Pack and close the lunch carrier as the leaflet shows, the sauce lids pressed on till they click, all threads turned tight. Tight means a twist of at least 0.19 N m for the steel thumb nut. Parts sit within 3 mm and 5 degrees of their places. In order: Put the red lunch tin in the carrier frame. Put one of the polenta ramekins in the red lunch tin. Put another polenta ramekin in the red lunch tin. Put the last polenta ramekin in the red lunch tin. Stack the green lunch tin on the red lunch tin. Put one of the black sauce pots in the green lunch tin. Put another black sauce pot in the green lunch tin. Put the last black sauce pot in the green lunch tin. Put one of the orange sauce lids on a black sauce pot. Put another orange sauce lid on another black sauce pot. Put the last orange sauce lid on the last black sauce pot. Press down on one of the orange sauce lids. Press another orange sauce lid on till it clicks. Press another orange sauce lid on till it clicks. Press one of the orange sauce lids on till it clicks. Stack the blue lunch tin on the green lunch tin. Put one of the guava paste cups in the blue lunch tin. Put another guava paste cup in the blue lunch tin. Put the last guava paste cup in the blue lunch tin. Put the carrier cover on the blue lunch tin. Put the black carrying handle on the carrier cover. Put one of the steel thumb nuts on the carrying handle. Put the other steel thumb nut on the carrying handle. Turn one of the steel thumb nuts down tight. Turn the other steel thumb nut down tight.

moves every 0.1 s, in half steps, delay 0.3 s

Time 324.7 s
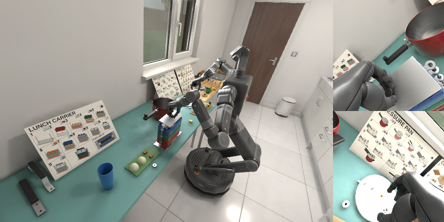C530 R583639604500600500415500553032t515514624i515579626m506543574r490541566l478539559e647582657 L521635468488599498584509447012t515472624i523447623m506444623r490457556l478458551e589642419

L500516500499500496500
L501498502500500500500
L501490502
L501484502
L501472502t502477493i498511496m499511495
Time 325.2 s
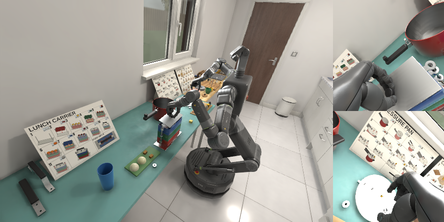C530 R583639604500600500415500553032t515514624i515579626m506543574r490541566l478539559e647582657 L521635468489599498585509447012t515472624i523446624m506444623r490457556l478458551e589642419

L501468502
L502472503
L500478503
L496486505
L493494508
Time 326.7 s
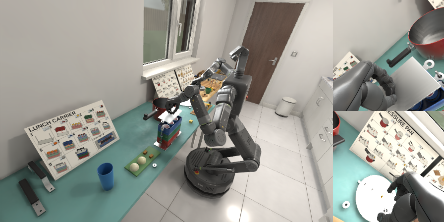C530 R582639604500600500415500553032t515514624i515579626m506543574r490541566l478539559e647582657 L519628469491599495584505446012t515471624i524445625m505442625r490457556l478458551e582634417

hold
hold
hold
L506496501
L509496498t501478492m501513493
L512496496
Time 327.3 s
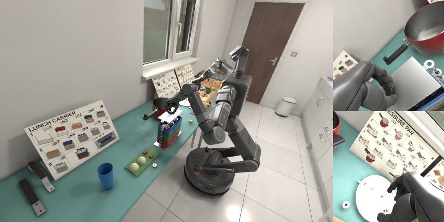C530 R582639604500600500415500553032t515514624i515579626m506543574r490541566l478539559e647582657 L519629469496599491583498445012t515471624i524445625m505442625r490457556l478458551e580631417

L511498494500502497500
L508504497
L503510500
L501514504
L501514504
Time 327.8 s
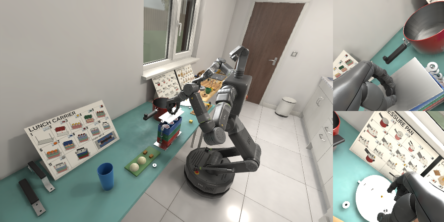C530 R582639604500600500415500553032t515514624i515579626m506543574r490541566l478539559e647582657 L521629467496600491583498444012t514472624i524446624m508442625r490457556l478458551e581633417

L501514502
L501514502
L501516502
L501516502
L501514502t503477493
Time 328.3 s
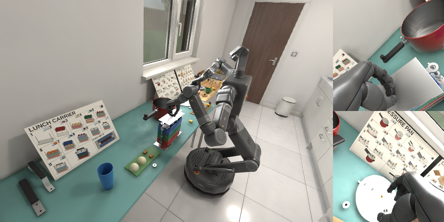C530 R582639604500600500415500553032t515514624i515579626m506543574r490541566l478539559e647582657 L521633467497600491583498444012t514472624i524446624m508442625r490457556l478458551e583635417

L501510502
L501508502
L501506502
hold
L500498503
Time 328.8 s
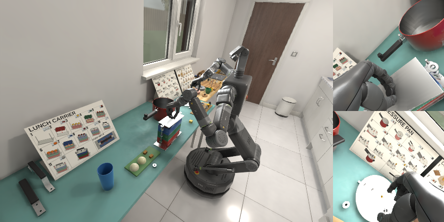C530 R582639604500600500415500553032t515514624i515579626m506543574r490541566l478539559e647582657 L522637467497600491583498444012t515472624i524446624m508442625r490457556l478458551e586638418

hold
hold
L501490502
L501484502
L501478504t504476492m497514492
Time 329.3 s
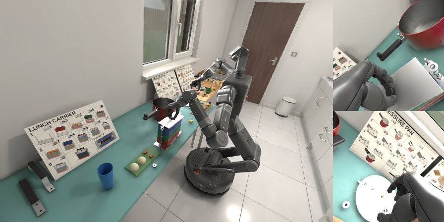C530 R582639604500600500415500553032t515514624i515579626m506543574r490541566l478539559e647582657 L521638467497600491583498444012t515472624i524446624m508442625r490457556l478458551e587638418

L501474504
L501472502
L501476502
L496486505499494498500
L493492508499490498500
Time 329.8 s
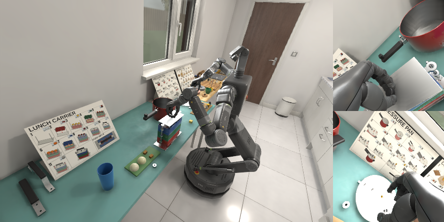C530 R582639604500600500415500553032t515514624i515579626m506543574r490541566l478539559e647582657 L522634468497600491583498444012t515471624i523446624m504443624r490457556l478458551e584636418

L492496506497490500500t500477493m502511494
L492498506498492501500
L496498505498494501500
hold
hold
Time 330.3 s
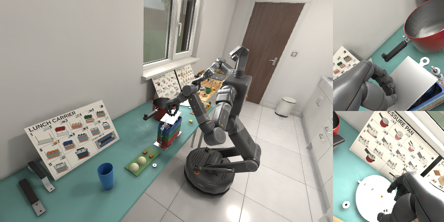C530 R582639604500600500415500553032t515514624i515579626m506543574r490541566l478539559e647582657 L520632468498599490586497450012t517472625i524446624m506444624r490457556l478458551e581632417

L498496501503500490500
L496494501505500484500t499476492m499511494
L496496501506504488500
L501498502502508496500
L504498502500512500500
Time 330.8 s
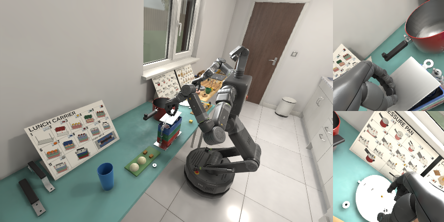C530 R582639604500600500415500553032t515514624i515579626m506543574r490541566l478539559e647582657 L519632469504600492587493451012t517472625i524446624m506444624r490457556l478458551e579630417

L502496503500516500500
L501496502500514500500
L501498502500510500500
L501498502500506500500
hold
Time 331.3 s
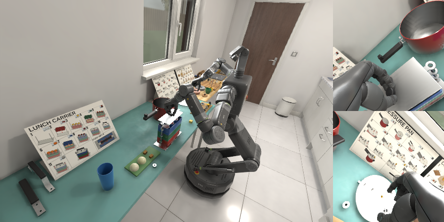C530 R582639604500600500415500553032t515514624i515579626m506543574r490541566l478539559e647582657 L519632469505600492581492442012t515472625i524446624m506443624r490457556l478458551e579630417

hold
L501496502500498500500t501472490i497512495m499514493
Lt503464484i496516492m499518490
L501494502503496500500t503463483m498518489
L501494502503494500500
L503494500503494500500i501517492m501518489
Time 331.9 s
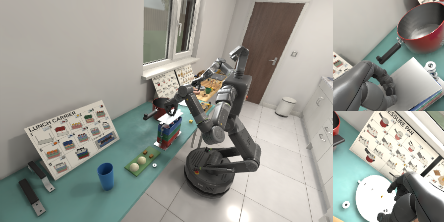C530 R582639604500600500415500553032t515514624i515579626m506543574r490541566l478539559e647582657 L519632469505600492579492440012t515472625i524446624m506443624r490457556l478458551e579631417

L503494500502494499500m498517491
L501494502502494499500t502462483
Lt501465484i497507497m499520488
L501496502500498500500t500468485i497503498m498524485
hold
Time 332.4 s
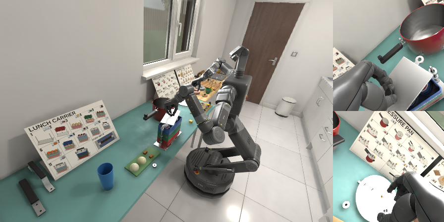C530 R582639604500600500415500553032t515514624i515579626m506543574r490541566l478539559e647582657 L520631469505600495582493444005t517468624i523454621m506442624r490457556l478458551e579631417

Lt504471485i498510495m498515493
L501500502i498513495m499508498
Lt500506504i502494503m501492506r500502510l501503509
Lt500502503i504497502m500496505
Lt500509502i504487502m500484504r500502509
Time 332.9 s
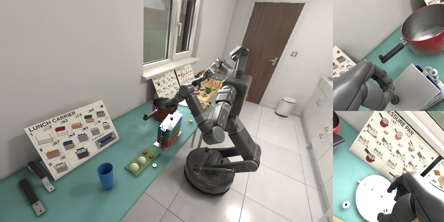C530 R582639604500600500415500553032t515514624i515579626m506543574r490541566l478539559e647582657 L520631469505600495583493445000t515458621i521450622m506453619r490457556l478458551e579631417

Lt500514501i502484501m500484502r500501503l500500502
Lt500518501i501481501m499479501r500500501
hold
Lt500507500i500493500
hold
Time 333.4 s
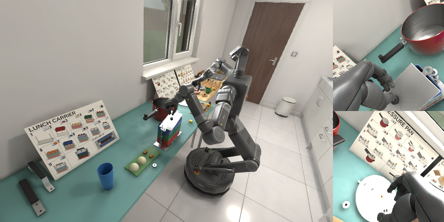C530 R582639604500600500415500553032t515514624i515579626m506543574r490541566l478539559e647582657 L520631469506600495583493445011t515467624i523440625m507441625r490460566l479461560e579631417

hold
hold
L502500496504496499500
L502502486509490498500
L505506479515484497500e525526504
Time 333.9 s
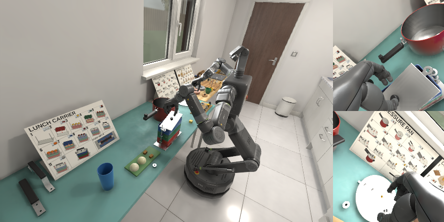C530 R582639604500600500415500553032t515514624i515579626m506543574r490541566l478539559e647582657 L520631468506600495583493445038t515479624i524427625m506426626r490460566l478461559e579631417

L505512479521480495500
L507518485519482496500
L505522494
L503520500
L501516504
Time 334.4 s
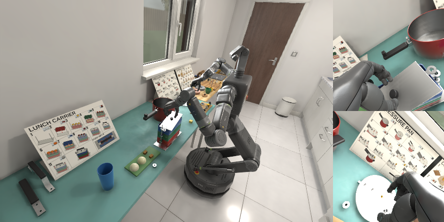C530 R582639604500600500415500553032t515514624i515579626m506543574r490541566l478539559e647582657 L521634465508599509589497455038t515479624i524427625m506426626r490460566l478461559e584637418

L501510504500500500500
hold
L501500502
hold
hold
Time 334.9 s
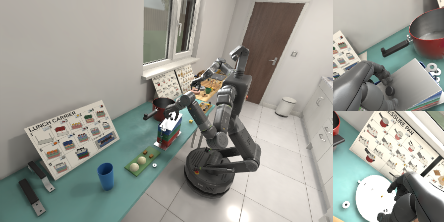C530 R582639604500600500415500553032t515514624i515579626m506543574r490541566l478539559e647582657 L521638464508599512590497457038t515479624i524427625m506426626r490460566l478461559e588642420

Lt500499500m500501499
Lt500494500i500505500m500506500
hold
Li500505500
Lt500496500i500505500m500506500
Lt500496500i500505500m500506500
Lt500496500i500505500m500506500
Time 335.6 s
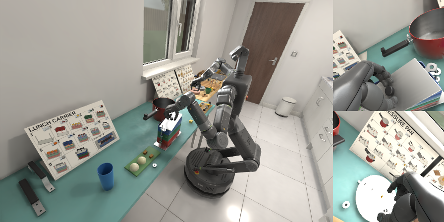C530 R582639604500600500415500553032t515514624i515579626m506543574r490541566l478539559e647582657 L521638464508599512590497457028t515474624i524431625m506431626r490460566l478461559e588642420

Lt500496500i500505500m500506500
Lt500498500i500505500m500501499
Lt500501500i500505500
Li500505500
Li500505500
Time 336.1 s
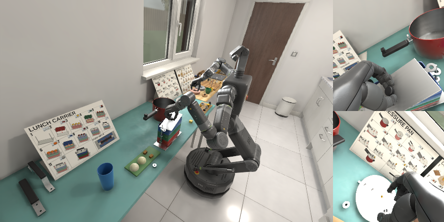C530 R582639604500600500415500553032t515514624i515579626m506543574r490541566l478539559e647582657 L521638464508599512590497457017t515471625i524439626m506438626r490460566l478461559e588642420

Li500506500
Lt500493499i499503499m500502500
Lt501486497i499504498m500505499r500500497l501500498
Lt501486496m500505498
Lt501486495i499505497m500506497r500500497l501499497
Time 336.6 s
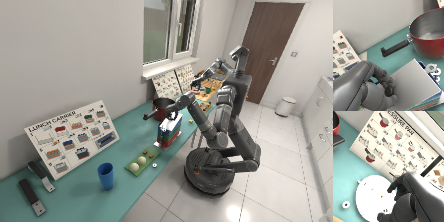C530 R582639604500600500415500553032t515514624i515579626m506543574r490541566l478539559e647582657 L521638464508599512590497457016t515472625i524444626m506438625r490460566l478461559e588642420

L501496502t501485495i498507497m500507497r500500497
L501492502t501484495m500508497l501500498
L501484504497500502500r500500497l500500498
L502478506492500506500t502482494i498508497m500510496r500500497l500500498
L504474509489500508500t502481494i498509497m499511495l500500498
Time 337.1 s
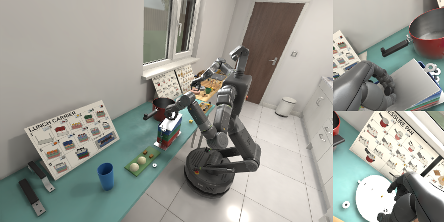C530 R582639604500600500415500553032t515514624i515579626m506543574r490541566l478539559e647582657 L521638464509599512590497457012t515469624i523444625m506438625r490460562l479460556e588642420

L507474510487500509500r500499497l500499498
L506476508489500508500t502479493i498510497m499513495l500499498
L504482505490500507500t501480492m500514493l500499498
L501488504t500482493i499505498m500512495r500499498
L498498507498504501500i499508496m500503499r500499499l500499499
